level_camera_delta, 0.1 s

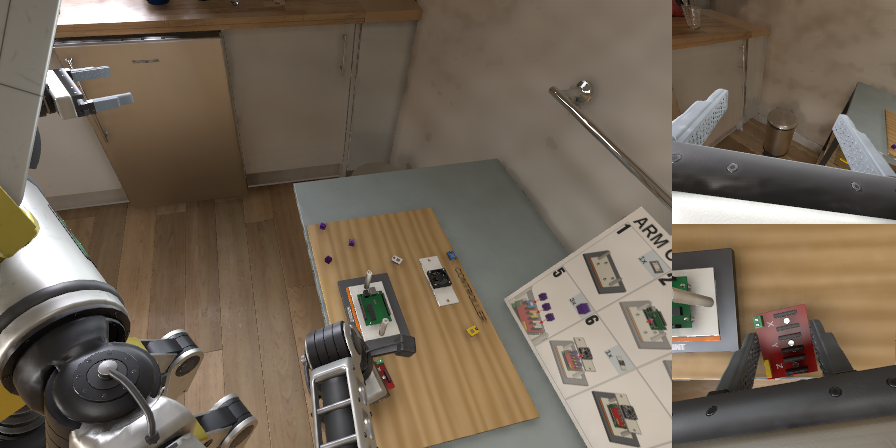R 102 687 238, 38 91 15, 39 -1 -92, 52. L -444 472 764, 76 14 64, 64 3 -77, 110. Base. Camera 726, 4 76 65, 100 -5 0

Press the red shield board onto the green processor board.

R500479504500486500490 L500500500 B500500500
